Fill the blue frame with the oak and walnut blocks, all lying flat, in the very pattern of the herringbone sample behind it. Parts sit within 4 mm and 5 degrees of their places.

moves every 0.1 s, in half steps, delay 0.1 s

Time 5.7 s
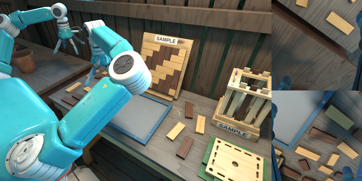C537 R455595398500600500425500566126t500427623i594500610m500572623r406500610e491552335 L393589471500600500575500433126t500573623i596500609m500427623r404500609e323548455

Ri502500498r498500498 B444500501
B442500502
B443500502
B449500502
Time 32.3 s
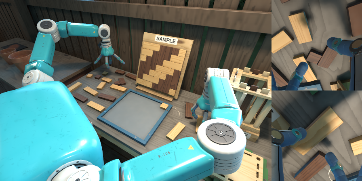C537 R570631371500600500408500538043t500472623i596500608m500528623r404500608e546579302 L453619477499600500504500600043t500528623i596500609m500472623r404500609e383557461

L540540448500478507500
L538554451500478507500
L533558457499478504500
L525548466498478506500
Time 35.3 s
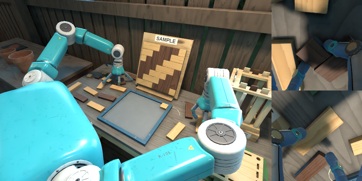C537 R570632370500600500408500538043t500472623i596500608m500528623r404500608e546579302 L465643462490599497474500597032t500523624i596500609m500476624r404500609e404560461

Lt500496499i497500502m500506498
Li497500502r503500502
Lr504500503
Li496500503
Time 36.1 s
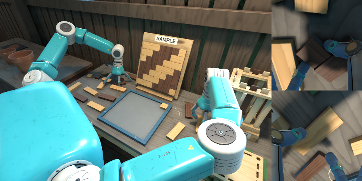C537 R570632370500600500408500538043t500472623i596500608m500528623r404500608e546579302 L465643462490599497474500597032t500522624i589500614m500477623r411500614e404560461

L483498520
L484496518t500497499m500504499
L489496512t500499500m500501500
Lt500501500m500499500
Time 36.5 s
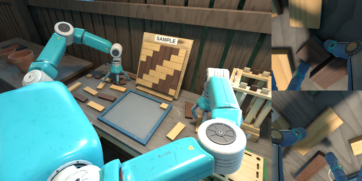C537 R570632370500600500408500538043t500472623i596500608m500528623r404500608e546579302 L462643466490599497474500597032t500522624i589500615m500477623r411500614e401561462

Lt500502500m500498500
L501498498t500504500m500497500
Lt500505500m500496500
Lt500505500i504500497r496500497
Li506500496r495500496
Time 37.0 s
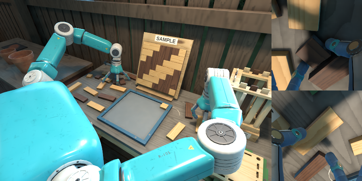C537 R570632371500600500408500538043t500472623i596500608m500528623r404500608e546579302 L462643466490599497474500597039t500526624i589500615m500474624r411500614e401561462

Li506500495r494500495
Li504500496
L498494499t500499500i503500498r497500497
L498484499
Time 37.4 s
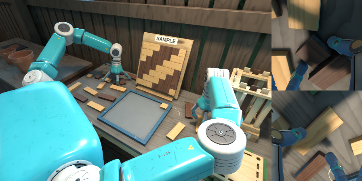C537 R570632371500600500408500538043t500472623i596500608m500528623r404500608e546579302 L462643466490599497474500597044t500529624i594500610m500472624r405500610e400561462

L498470499
L498464499r499500500
L498464499
L498476499
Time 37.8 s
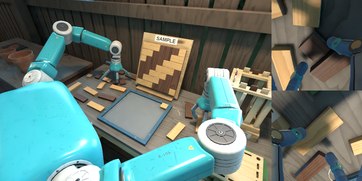C537 R570632370500600500408500538043t500472623i596500608m500528623r404500608e546579302 L462638466490599497474500597043t500528624i596500609m500472624r404500608e399560462

hold
hold
L492484497503500490500
L488472496505500479500
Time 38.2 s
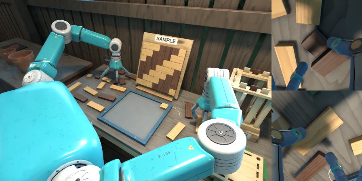C537 R570632371500600500408500538043t500472623i596500608m500528623r404500608e546579302 L462635466491600497474500597043t500528624i596500609m500472624r404500609e396558461

L489478495504500484500
hold
hold
hold
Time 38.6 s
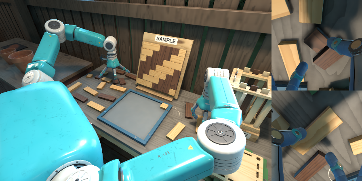C537 R570631370500600500408500538043t500472623i596500608m500528623r404500608e546579302 L461632466500600500474500597043t500528624i596500609m500472624r404500609e391558461

hold
L498496499
L499496502
hold
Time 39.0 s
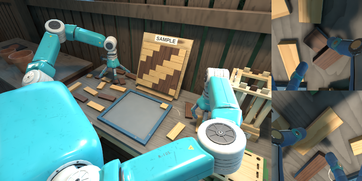C537 R570632370500600500408500538043t500472623i596500608m500528623r404500608e546579302 L461632466500600500474500597043t500528624i596500609m500472624r404500609e391558461

hold
hold
L497516498500502500500
L495536496
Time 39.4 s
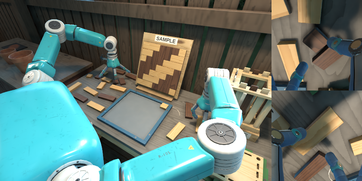C537 R570632370500600500408500538043t500472623i596500608m500528623r404500608e546579302 L461632466500600500474500597043t500528624i596500609m500472624r404500609e391558461

L497538498
L498530499t500494500m500505500e509504501
L498524499m500506500
L500520497t500494499
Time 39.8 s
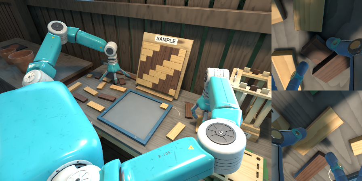C537 R570632371500600500408500538043t500472623i596500608m500528623r404500608e546579302 L460641466500600500475500597039t500526624i596500609m500473624r404500609e393560462

L498512499t500494499m500506499
Lt500498499m500502499
Lt500496499i498500502m500506498r501500501
Lt500497499i497500503r503500502
L498494499r503500503
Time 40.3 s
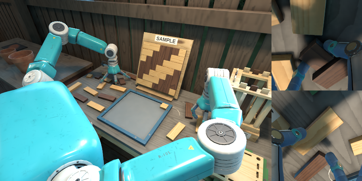C537 R570632370500600500408500538043t500472623i596500608m500528623r404500608e546579302 L460643466500600500475500597032t500522623i596500609m500476624r404500609e393560463

R500496500 L498478499r503500502
R502496501 L500460497500502500500i498500501r504500503
L507448487500512500500
L516440474500520500500i499500501r503500503
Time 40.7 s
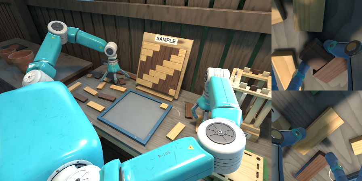C537 R570631371500600500408500538043t500472623i596500608m500528623r404500608e545579302 L460639466500600500475500597032t500522624i593500612m500477624r408500612e392559462

L529436457500524500500i497500502
L543436440500524500500
L557460425500524500500i498500502r499500499
L565484416500524500500i499500501r498500498e575480475
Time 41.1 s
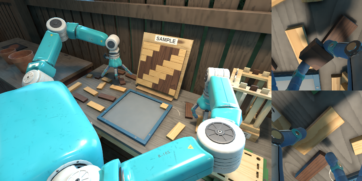C537 R570631371500600500408500538043t500472623i596500608m500528623r404500608e545579302 L467626457500600500492501600032t500522624i589500614m500477624r411500614e396554459

L570498417500524500500e583484471
L574498418501524498500i500500499r501500500
L576498419501524498500
L577498420500524500500i499500500r502500502
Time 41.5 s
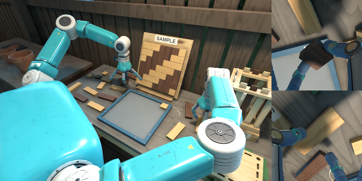C537 R570631371500600500408500538043t500472623i596500608m500528623r404500608e545579302 L483624439500600500511500599032t500522624i589500615m500477624r410500613e414551453

L578496423500524500500
L581496425500524500500
L583498426498524499500r500500499
L581504428498524499500r498500498
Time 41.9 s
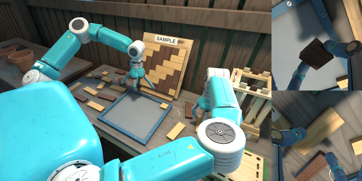C537 R570631371500600500408500538043t500472623i596500608m500528623r404500608e545579302 L501624422500600500529500596032t500522624i588500614m500477623r411500614e433554443

L576520436501524498500
L567534445501524498500r501500500
L552536459500524497500
L535530471498524499500
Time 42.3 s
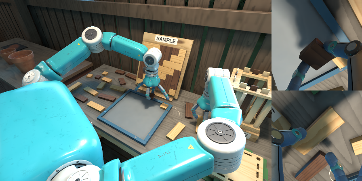C537 R570631371500600500408500538043t500472623i596500608m500528623r404500608e545579302 L518629407500600500546500589032t500522624i588500615m500477623r410500613e450562430

L518514486500514500500
L504502495501504498500
hold
hold
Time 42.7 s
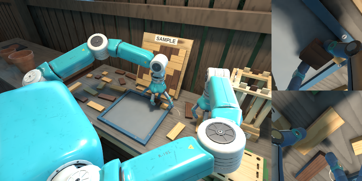C537 R570631371500600500408500538043t500472623i596500608m500528623r404500608e545579302 L523634403500600500556500583032t500522624i588500615m500477623r412500615e454567425

hold
hold
L498496499
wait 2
L498514499
L500530497
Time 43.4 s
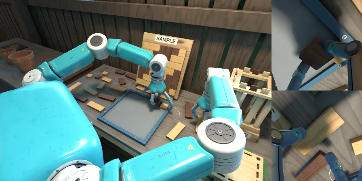C537 R570631371500600500408500538043t500472623i596500608m500528623r404500608e545579302 L523634404501600500556500583032t500522624i588500615m500477623r412500615e454567426

L502528494
L504516495
L502510497
L500506500m500504499
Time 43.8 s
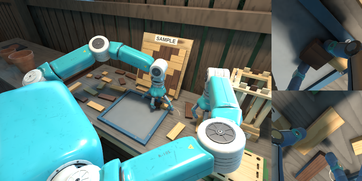C537 R570631371500600500408500538043t500472623i596500608m500528623r404500608e545579302 L523640403500600500556500583032t500522624i588500615m500477623r412500615e456570425

Lt500499500m500501500
L498498499t500501500m500499500
Lt500502500m500498500
Lt500504500m500497500
Lt500505500m500496500
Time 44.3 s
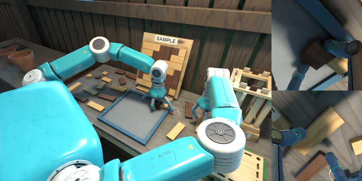C537 R570631371500600500408500538043t500472623i596500608m500528623r404500608e545579302 L523641403500600500556500583034t500523624i588500615m500475624r412500615e456570425

Li504500497r496500497
Li505500496m500498499r495500497
Li505500496r495500497
Lt500500499i504500497r496500497
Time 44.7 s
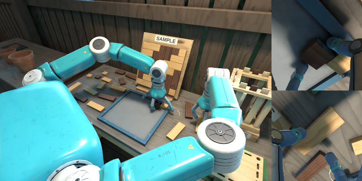C537 R570631371500600500408500538043t500472623i596500608m500528623r404500608e545579302 L523641403500600500556500583043t500528624i590500613m500472624r410500613e456570425

L498496499r496500497
L498492499505500496500i502500499
L498490499511500491500i502500499
L499490502514500491500i502500499
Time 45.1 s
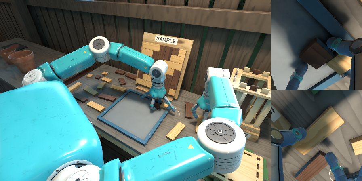C537 R570632371500600500408500538043t500472623i596500608m500528623r404500608e545579302 L523640403501600501556498583043t500528623i594500610m500472623r404500609e456569425

L502492504513500492500
L508494513
L513496519
L511498515
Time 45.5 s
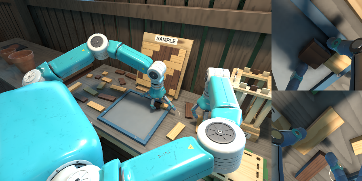C537 R570631371500600500408500538043t500472623i596500608m500528623r404500608e545579302 L525639405507599510555488582043t500528623i596500608m500472623r404500608e455567424

L506498509
L502496504
hold
hold
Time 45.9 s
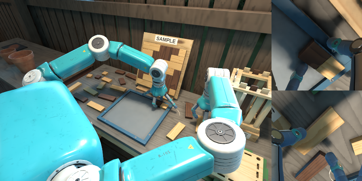C537 R570631371500600500408500538043t500472623i596500608m500528623r404500608e545579302 L526639407507599509555488582043t500528623i596500609m500471623r404500608e456568424

hold
L498498499
hold
L500500497
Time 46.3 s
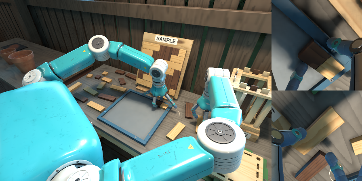C537 R570631371500600500408500538043t500472623i596500608m500528623r404500608e545579302 L526639407507599509556488582043t500528623i596500609m500471623r404500608e456568424

hold
hold
hold
L495484496496500502500
L491470496494502505500
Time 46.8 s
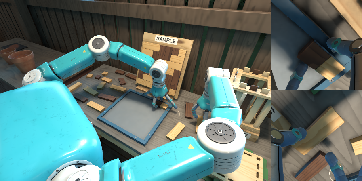C537 R570631371500600500408500538043t500472623i596500608m500528623r404500608e545579302 L527639407507599509556488582043t500528623i596500609m500471623r404500608e456568424

L477464508495514504500
L458466521496526502500
L434472536499532502500
L417482544499532502500
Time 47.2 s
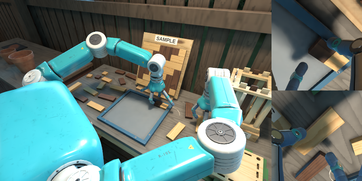C537 R570631371500600500408500538043t500472623i596500608m500528623r404500608e545579302 L520633410505600505566493575043t500528623i596500609m500471623r404500608e448563433

L409490548499532502500
L408496549499532502500
L409498551499532502500
L409498551499532502500e417490554
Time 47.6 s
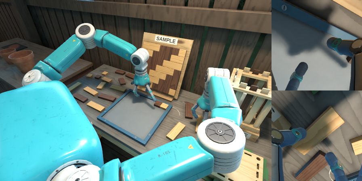C537 R570631371500600500408500538043t500472623i596500608m500528623r404500608e545579302 L503631419505600503581494559043t500528623i596500609m500471623r404500608e435559445

L408498549500532503500
L409496548499532504500
L409498551498532503500
L410498549499532502500
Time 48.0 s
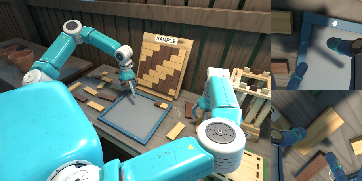C537 R570631371500600500408500538043t500472623i596500608m500528623r404500608e545579302 L483631430504600502593495537043t500528623i596500609m500471623r404500608e415558456

L410498549500532503500
L410496549500532503500
L409498551500532503500e401510510
L410500549500532503500e402512503
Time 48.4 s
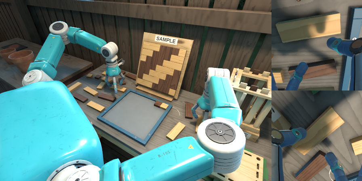C537 R570631371500600500408500538043t500472623i596500608m500528623r404500608e545579302 L463631442503600500599497513043t500528623i596500609m500471623r404500608e393561463

L413506546500534503500e408518498
L421516541499532504500
L439516533500532503500
L456512523500530503500
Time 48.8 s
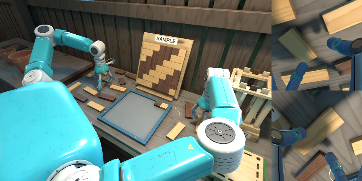C537 R570631371500600500408500538043t500472623i596500608m500528623r404500608e545579302 L444633452501600499599499488043t500528623i596500609m500471623r404500608e373564463

L477506511500520503500
L493500503
hold
hold
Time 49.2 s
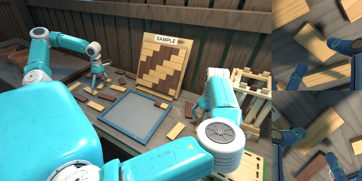C537 R570631371500600500408500538043t500472623i596500608m500528623r404500608e545579302 L438635455500600500596500473043t500528623i596500609m500471623r404500608e367566462

hold
hold
L502518501
L500536503t500498500m500503500
L499534502i499500501m500504499r501500501
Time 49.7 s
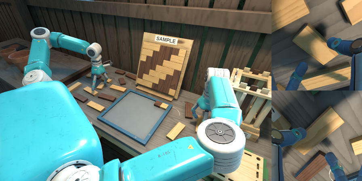C537 R570631371500600500408500538043t500472623i596500608m500528623r404500608e545579302 L438638456500600500596500474043t500528623i596500609m500471623r404500608e368567462

L498522499i500500499m500503500r500500499
L500510497t500498499i499500501m500504499r501500501
Lt500501500i501500499m500499500r500500499
Lt500498499i500500499m500503499r500500499
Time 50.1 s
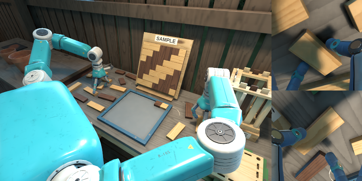C537 R570631371500600500408500538043t500472623i596500608m500528623r404500608e545579302 L438643456500600500596500474037t500526622i594500610m500475622r406500610e369568463

Lt500498501i502500498m500501501r498500498
Lt500497501m500503501
Lt500497501m500503501
Lt500495500m500505500
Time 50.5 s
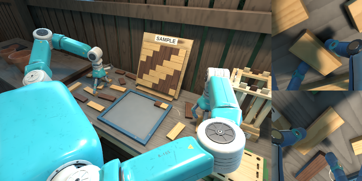C537 R570631371500600500408500538043t500472623i596500608m500528623r404500608e545579302 L438643456500600500596500474033t500523624i594500610m500477624r406500611e369568463

Lt500498499i502500498m500503499
Lt500497499i500500499m500505498r499500499
L498494499i499500501r501500500
L498480499t500496499m500506498r501500501
L501462498501498498500i499500500
L514454488501486498500
